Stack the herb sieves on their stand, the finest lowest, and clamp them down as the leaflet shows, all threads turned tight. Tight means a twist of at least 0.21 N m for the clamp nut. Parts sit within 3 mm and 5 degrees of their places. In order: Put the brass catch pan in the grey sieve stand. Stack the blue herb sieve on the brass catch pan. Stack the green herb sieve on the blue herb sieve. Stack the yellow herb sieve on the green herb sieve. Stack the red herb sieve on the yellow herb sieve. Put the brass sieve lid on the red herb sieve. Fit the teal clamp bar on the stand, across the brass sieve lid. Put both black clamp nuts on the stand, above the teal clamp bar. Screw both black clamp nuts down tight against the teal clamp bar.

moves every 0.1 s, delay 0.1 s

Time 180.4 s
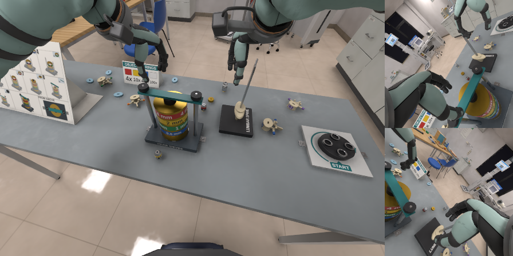C552 R530548326500600500500500600045t513511605i518568605m503568605e599507273 L482555332499600500452499412044t513489604i518432605m503433605e406539287 E500536

R544475492 L544514495500483499500
R539478493 L543516495501483500500
R529484494 L535519496501485500500
R519489496 L523520497500488499500
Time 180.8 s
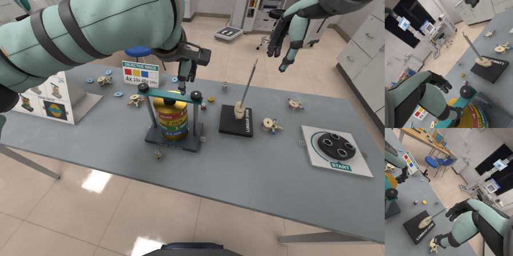C552 R547539324500600500500500600045t513511605i518568605m503568605e610508263 L500563330499600500475500403044t513489604i518432605m503433605e422535293 E500536

R510493498 L511516498500491499500
R502496498 L502510498500495500500
L499505498500498500500
hold
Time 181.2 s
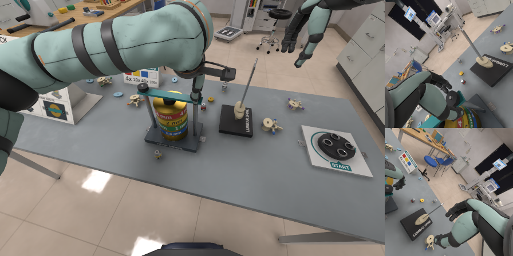C552 R550537323500600500500500600045t513511605i518568605m503568605e612509261 L503569330499600499484499401044t513490604i518432605m503433605e426536294 E500536

hold
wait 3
R499498499
R498498499 L497498499
hold
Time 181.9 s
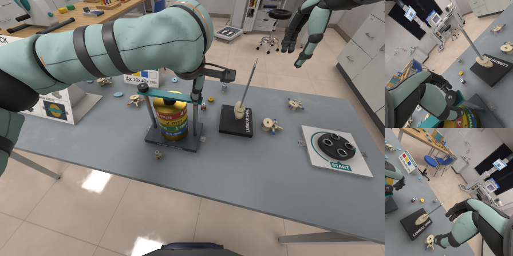C552 R550537323500600500500500600045t513511605i518568605m503568605e612509261 L503569330499600499484499401044t513490604i518432605m503433605e426536294 E500536

R498499499
hold
hold
hold
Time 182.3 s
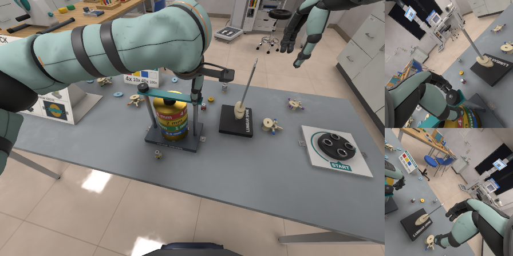C552 R549538324500600500500500600045t513511605i518568605m503568605e612509261 L503569330499600499484499401044t513490604i518432605m503433605e426536294 E500536

L498499499t499495500i500505500m500505500
L497499499
Lt500495500i500505500m500505500
Lt500496500i500505500m500505500
Lt500496500i501500500m500505500
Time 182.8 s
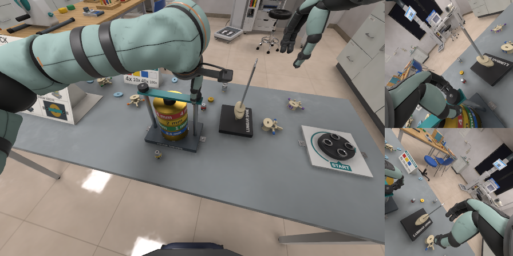C552 R549538323500600500500500600045t513511605i518568605m503568605e612509261 L502569330499600499484499401033t513484604i518437605m503439605e425536294 E500536

Li500499500m500506500
Lt500497500m500500499
Lt500496500m500500499
hold
Lt500496500
hold
